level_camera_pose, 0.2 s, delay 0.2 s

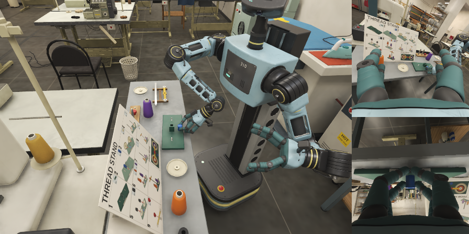R 47 726 748, -70 71 -2, 3 -1 -100, 2, tips 19 -9 129, 19 9 128, -19 17 131, -19 -17 131. L 247 476 406, -95 7 31, 27 -35 90, 112, tips 19 66 131, 19 -66 131, -19 -66 131, -19 66 131. Base. Camera 754, 0 66 76, 100 -1 0
R512681437430571498503499400002t500500500i500500500m500500500r500500500 L562619351405507531527465590112t500500500i500500500m500500500r500500500 B500500500

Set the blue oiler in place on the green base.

R512682437430571498503499400000t500501499i500497498m500487495r500513495
